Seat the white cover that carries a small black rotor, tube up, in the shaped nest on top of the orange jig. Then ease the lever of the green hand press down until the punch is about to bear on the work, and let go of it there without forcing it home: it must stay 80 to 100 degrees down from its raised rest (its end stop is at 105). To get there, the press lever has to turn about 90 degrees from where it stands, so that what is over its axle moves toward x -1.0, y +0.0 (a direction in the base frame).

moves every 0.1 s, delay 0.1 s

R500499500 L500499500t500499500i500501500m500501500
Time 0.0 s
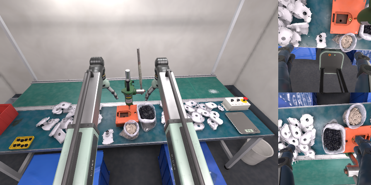C539 R530643412500600500400500494126t500425646i512574647m488574647e532587387 L445639406500600500600500506126t500575645i512426647m488426647e447584382

L500503498499507500500t500488500i500512500m500512500
L500510496498518500500i500512500m500512500
L499522492496532501500t500489500i500511500m500511500
R500499499 L499533489494544501500t500492499i500511499m500511499
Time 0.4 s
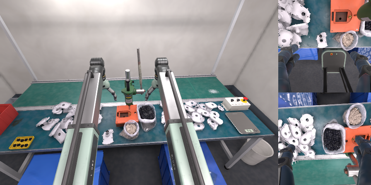C539 R530643412500600500400500494126t500425646i512574647m488574647e532587387 L445641405500600498600500496110t500564646i512437647m488437647e447585382

L499543486492551503500t500494500i500511500m500511500
L499551484491554505500t500494500i500511500m500511500
L500555483490555507500t500494500i500512500m500512500
L500557482491555509500t500493500i500512500m500512500
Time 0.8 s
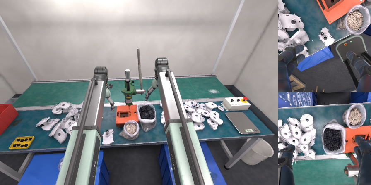C539 R530643411500600500400500494126t500425646i512574647m488574647e532587387 L444655401493599492582501443091t500557646i512449647m488449647e449596382

L500557481492556510500t500492500i500512500m500512500
L500557480493556511500t500492500i500505500m500505500
L500557480495556512500t500491500i500504500m500504500
L500558480497556513500t500491500
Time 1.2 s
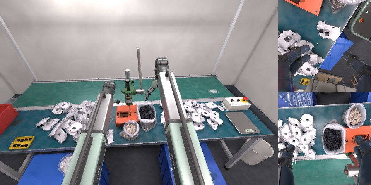C539 R530643411500600500400500494126t500425646i512574647m488574647e532587387 L444674395477597492533500406071t500548646i512460647m488460647e457613376

L500557481500556512500t500502500
L499555482502556511500t500492499i500509499m500509499
L499549486502550509500t500496500i500501500m500501500
L499542490503542507500t500489499i500506499m500506499
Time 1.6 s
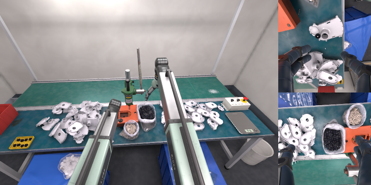C539 R530643411500600500400500494126t500425646i512574647m488574647e531587387 L443693390464593511472500404060t500542646i512465646m488465646e463631361

L499529495502529505500t500499500i500496500m500496500
L500516497i500497500m500497500
hold
hold
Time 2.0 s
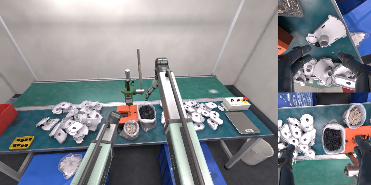C539 R530643411500600500400500494126t500425646i512574647m488574647e532587387 L443702388465591524443500418057t500538645i512463646m488463646e463641349

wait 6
L499503500t500495500i500505500m500505500
L497508501
L495512502t500495500
L494514503t500495500i500505500m500505500
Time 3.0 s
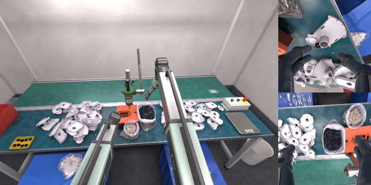C539 R530643411500600500400500494126t500425646i512574647m488574647e532587387 L443704388465591524443500418053t500536645i512465646m488465646e462642349

L494516504t500495500i500505500m500505500
L493517504t500495500
L494517504t500495500i500505500m500505500
L495516503t500495500i500505500m500505500
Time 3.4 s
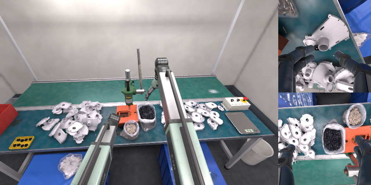C539 R530643411500600500400500494126t500425646i512574647m488574647e532587387 L441709389465591524443500418043t500530645i512470646m488470646e461647351

L497515501t500495500
L498513500t500495500i500504500m500504500
L499510500t500495500i500504500m500504500
L500507500t500495500i500504500m500504500
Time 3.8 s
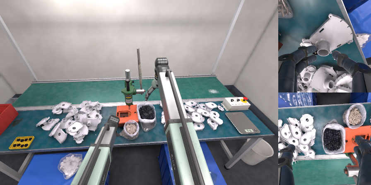C539 R530643411500600500400500494126t500425646i512574647m488574647e532587387 L440714390465591524443500418032t500524645i512475646m488475646e460651352

Lt500495500i500504500m500504500
Lt500495500i500504500m500504500
Lt500495500i500504500m500504500
Lt500497499i500502500m500502500
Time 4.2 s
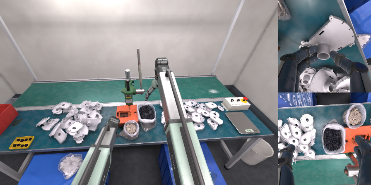C539 R530643411500600500400500494126t500425646i512574647m488574647e532587387 L440716390465591524443500418022t500519646i512479647m488480647e460653352

Lt500491496i500506498m500506498
Lt500486493i500511496m500511496
R500499501500501501500t500511500i500488500m500488500 L500494500t500484493i500512495m500512495
R500499502501504502500t500512500 L500483500i500513496m500512496
R500498505502509505500t500511500i500489500m500489500 L500467500500503500500
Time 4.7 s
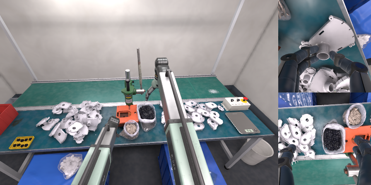C539 R530643412500600500400500494120t500431646i512567647m488567647e532587387 L440715390465591524443500418020t500517645i512480646m488481646e460652352

R500497509504515508500t500508499i500490499m500490499 L499452500500510500500i500512496
R500495514505523512500t500506500i500489500m500489500 L500444503500521500500
R499492518506530517500t500506500i500489500m500489500 L501443508500533500500
R498488523506538523500t500506500i500489500m500489500 L504449516500542500500
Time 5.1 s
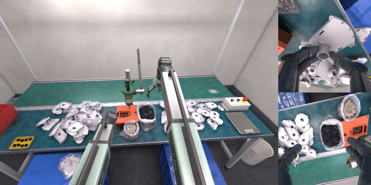C539 R530642415491599505401490512096t500441646i512554647m488554647e535587387 L440701391469591529432500427020t500517645i512480646m488481646e459642350

R497483527506545528500t500507500i500489500m500489500 L507459526500548500500
R496477530504549532500t500508500i500489500m500489500 L513471535501550500500
R494471531501550536500t500508500i500490500m500490500 L520483544501550500500
R491465531498549539500t500509500i500495500m500495500 L527493548501549501500
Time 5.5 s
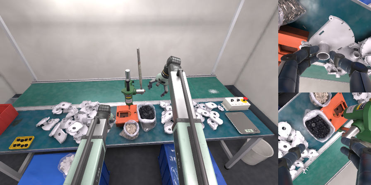C539 R528636424467592521426461555075t500449646i512542647m488542647e545586387 L443688400488591540404500470020t500517645i512480646m488481646e452630349

R489461530495547542500t500509500i500496500m500496500 L533499550501547501500
R486456529492545545500t500509500 L538503549502545500500
R483453527489542547500t500501499i500496499m500496499 L541507547503543500500
R480449525487539549500t500511498i500488498m500488498 L542510543503542500500
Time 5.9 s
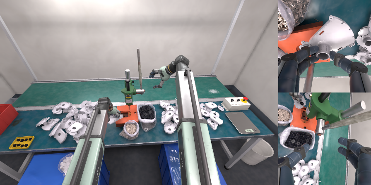C539 R523623435445573541487444582060t500460646i512537647m488537647e554585386 L455688416509591541402500522020t500517645i512480646m488481646e450630363

R479446522484535551500t500504499i500497499m500497499 L541513538504541501500
R479446519483530551500t500513498i500493499m500493499 L535513531504536501500
R481449516482525549500t500498501i500506501m500506501 L527512524504527501500
R483455512484520543500 L518508515503517500500
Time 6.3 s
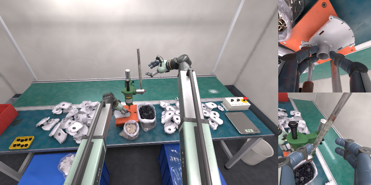C539 R516606442430545555546469583045t500468644i512530646m488530646e556584385 L468692428526589537421497561020t500517645i512480646m488481646e452634379

R486462509486515536500 L510505508502509500500
R490471506489510528500
R494479504492506520500
R497487502495503513500
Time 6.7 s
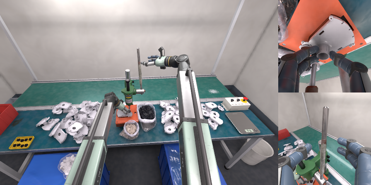C539 R512594446426526562565505576055t500463646i512535647m488535647e555584384 L471694431530589536429496570020t500517645i512480646m488481646e454637384

hold
R499497500499501503500
hold
hold
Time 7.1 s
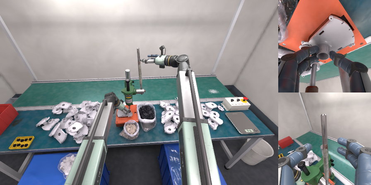C539 R512591446425522563566513574056t500463646i512536647m488536647e555584384 L471694431530589536429496570020t500517645i512480646m488481646e453637384

hold
R500499499
hold
R500498498
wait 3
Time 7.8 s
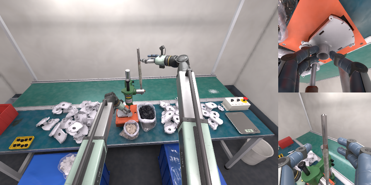C539 R512591446425522563566513574056t500463646i512536647m488536647e554584384 L471694431530589536428496570020t500517645i512480646m488481646e453637384

L501502501499500501500
L502504501
L502506501
L501505501499500501500
L500504500
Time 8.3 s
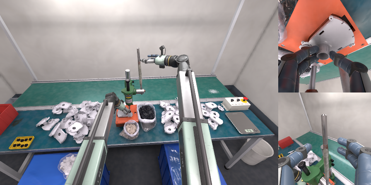C539 R512591446425522563566513574056t500463646i512536647m488536647e554584383 L472696431529589535429496570020t500517645i512480646m488481646e454637385

L500503500
L500502497
L501501496
L500501497496500499500
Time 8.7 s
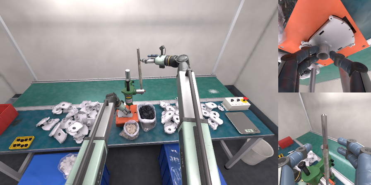C539 R512591446425522563566513574056t500463646i512536647m488536647e554584383 L472697431528590534429496570020t500517645i512480646m488481646e455639385

L500501500493500499500
L501501502492500499500
L503501503494500500500
L503501502
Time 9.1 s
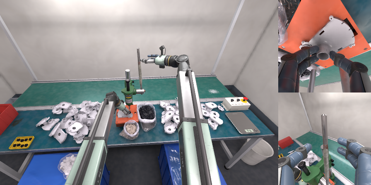C539 R512591446425522563566513574056t500463646i512536647m488536647e555584383 L472698431529591529428501570020t500517645i512480646m488481646e454638388

R500498499 L502502501
L500502500
L499502499
L499501499
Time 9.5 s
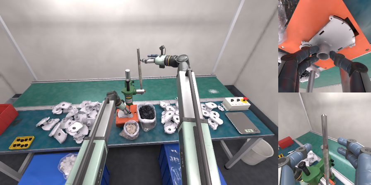C539 R512591446425522563566513574056t500463646i512536647m488536647e555584383 L472699431529592527429502570020t500517645i512480646m488481646e455639390

hold
L500500500
hold
hold
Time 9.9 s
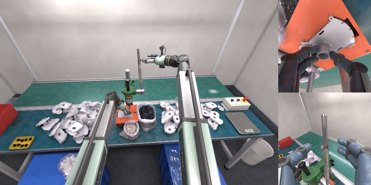C539 R512591446425522563566513574056t500463646i512536647m488536647e554584383 L472699431529592527428502570020t500517645i512480646m488481646e455639390

R493501505t500505500i500495500m500495500 L500499499t500493498i500507498m500506498
R486503512 L500498499t500501500i500501500m500501500
R480505517t500505500i500495500m500495500 Lt500502500i500498500m500498500
R477506520t500505500i500495500m500495500 L499496499t500504500i500495500m500496500
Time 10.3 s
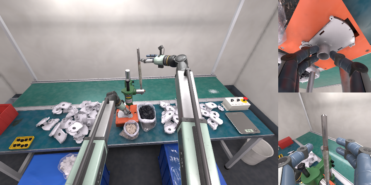C539 R509592448425522563566513574048t500467646i512532647m488532647e553584385 L472699431529592527428502570022t500519645i512480646m488480646e455639390

R476506520t500505500i500495500m500495500 L497489497t500511500i500489500m500489500
R476506520t500505500i500495500m500495500 L494481495t500525500i500477500m500476500
R476505519t500505500i500495500m500495500 L490473492t500529500i500473500m500472500
R479505517t500505500i500495500m500495500 L487468489m500479500
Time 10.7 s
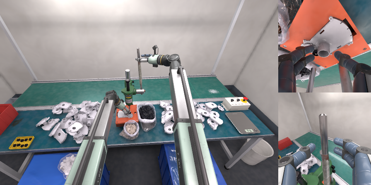C539 R501594455425522563566513574038t500472646i512527647m488527647e547586391 L471696430529592527428502570053t500535646i512465647m488465647e454637389

R485503512t500505500i500495500m500495500 L480467485
Rt500505500i500495500m500495500 L473468482i500496500
Rt500505500i500495500m500495500 L465472479
Rt500505500i500495500m500495500 L461475477
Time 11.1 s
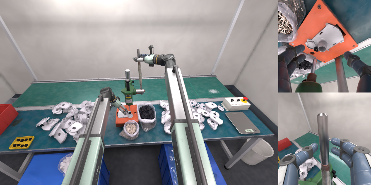C539 R497595459425522563566513574026t500478646i512521647m488521647e542587396 L464685426529592527428502570085t500551645i512449647m488450647e449628385

Rt500505500i500495500m500495500 L463479479
Rt500505500i500495500m500495500 L469484482
Rt500505500i500495500m500495500 L480489489
Rt500505500i500495500m500495500
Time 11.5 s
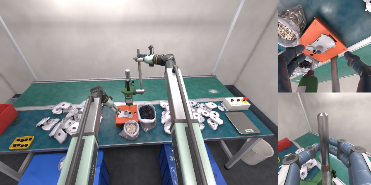C539 R497595459425522563566513574015t500484646i512516647m488516647e542587396 L453679419529592527429502570085t500552645i512449647m488450647e439622379

Rt500505500i500495500m500495500
Rt500505500i500495500m500495500
Rt500505500i500495500m500495500
Rt500505500i500495500m500495500
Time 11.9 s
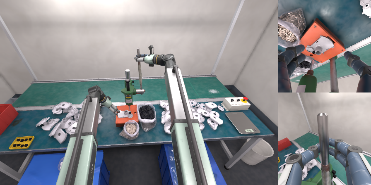C539 R497595459425522563566513574003t500490646i512510647m488510647e542587396 L451678419529592527429502570085t500552645i512449647m488450647e437621377

R500499498501500500500t500504500i500495500m500495500
R500498496502500500500t500504499i500497499m500497499
R501497490505500500500t500508496i500493497m500493497
R502495484508500501500t500513493i500490495m500490495
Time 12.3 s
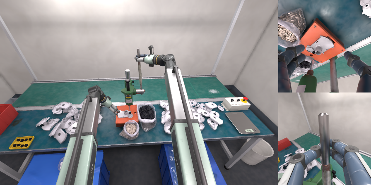C539 R497595458425521563566512574000t500494645i512505646m488505646e542587395 L451678419529592527429502570085t500552645i512449647m488450647e437621377

R502495475512500501500t500511495i500492497m500492497
R503494466515500501500t500512494i500490496m500490496
R504495457519500501500m500491496
R505497451522500502500
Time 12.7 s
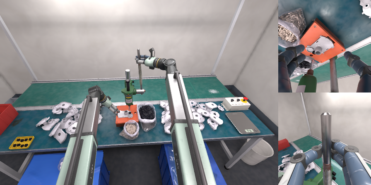C539 R497593450425512565566502575000t500497644i512504646m488504646e543590388 L451678419529592527429502570085t500552645i512449647m488450647e437621377

R505500448524500502500
R505504446525500502500
R505508446526500502500
R505512447526500502500
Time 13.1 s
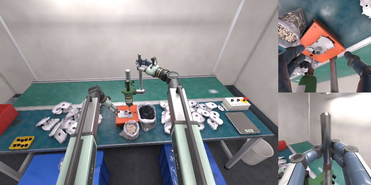C539 R498593434425493566566484573000t500497644i512504646m488504646e543599371 L451678419529592527429502570085t500552645i512449647m488450647e437621377

R505515448526500502500
R504519450526500502500
R504523451526500502500
R504526453526500502500
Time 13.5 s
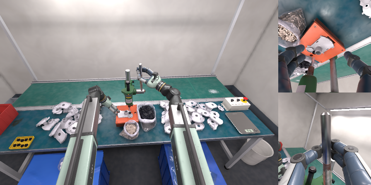C539 R499598417425473561566464566000t500497644i512504646m488504646e544613356 L451678419529592527429502570085t500552645i512449647m488450647e437621378

R504529455526500502500
R505532458526500502500
R504535460526500502500
R504538463526499502500
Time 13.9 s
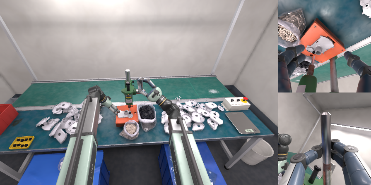C539 R500607402426456551567449553000t500497644i512504646m488503646e544629347 L451678419529592527429502570085t500552645i512449647m488450647e437621378

R504541466526499502500
R504544469526499502500
R503545473525500502500
R503544477523500502500
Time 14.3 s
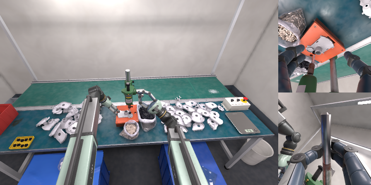C539 R501620391427442536568437536000t500497644i512504646m488503646e545645345 L451678419529592527429502570085t500552645i512449647m488450647e437621378

R503540482521499501500
R503534487517499501500
R502527491514499501500
R502519494510499501500
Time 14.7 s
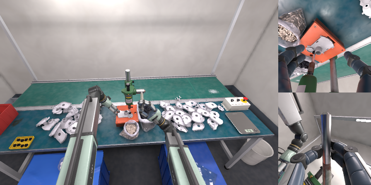C539 R502632385428434522570431522000t500497644i512503646m488503646e545660348 L451678419529592527429502570085t500552645i512449647m488450647e437621378

R502512497
hold
hold
hold
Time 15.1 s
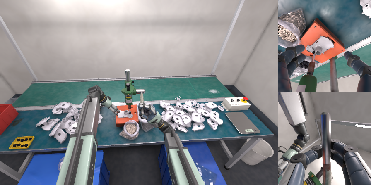C538 R501634385429432517570431517000t500497644i512503646m488503646e544664352 L451677420529592527429502570085t500552645i512449647m488450647e437620379

hold
Rt500505498i500496499m500496499
R502501500t500498501i500501501m500501501
R503501500t500486501i500513501m500513501
R503502500t500479500i500524500m500525500
R503503500t500466500i500530500m500530500
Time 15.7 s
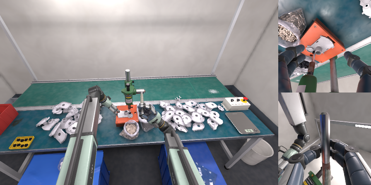C539 R502636383429432517570431517002t500490646i512509647m488509647e545666350 L451678419529592527429502570085t500552645i512449647m488450647e437621378

R503503499t500463500i500534501m500534501
R505505499t500472500i500528500m500528500
R508507498
R512510497m500509499
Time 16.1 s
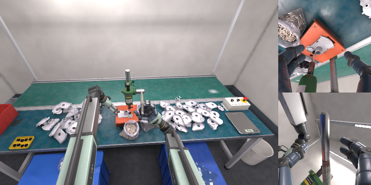C539 R503638383428432517570431517076t500452646i512545648m488545648e546667350 L451678419529592527428502570085t500552645i512449647m488450647e437621377

R515513496
R518515496500500499500
R523516496501500498500
R530512496501500494500
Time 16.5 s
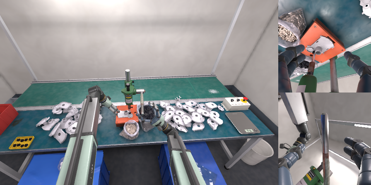C539 R508642382428433517569430517085t500449646i512550647m488550647e549671350 L451678419529592527429502570085t500552645i512449647m488450647e437621378

R537507496501500490500
R543500496501500486500
R546497496501500484500
R541495497501500486500
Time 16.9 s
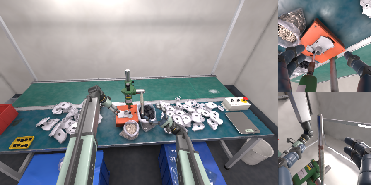C539 R520645381421441517561423517085t500449646i512550647m488550647e561670349 L451678419529592527429502570085t500552645i512449647m488450647e437621377

R533496497501500488500
R520497499
hold
hold
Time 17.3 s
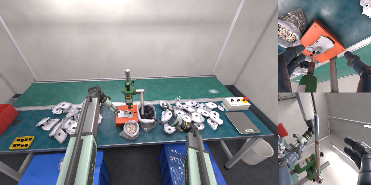C539 R530644380414451516551416516085t500449646i512550647m488550647e574664348 L451678419529592527429502570085t500552645i512449647m488450647e437621378

hold
hold
hold
hold
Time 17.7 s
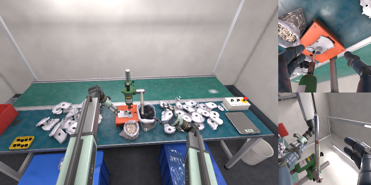C539 R531644380414451516551415516085t500449646i512550647m488550647e575663348 L451678419529592527429502570085t500552645i512449647m488450647e437621378

hold
hold
hold
hold
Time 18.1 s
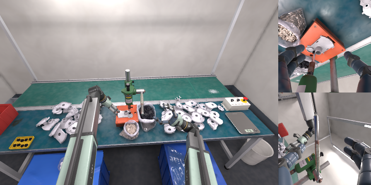C539 R530644380414451516551415516085t500449646i512550647m488550647e575663348 L451678419529592527429502570085t500552645i512449647m488450647e437621378

done
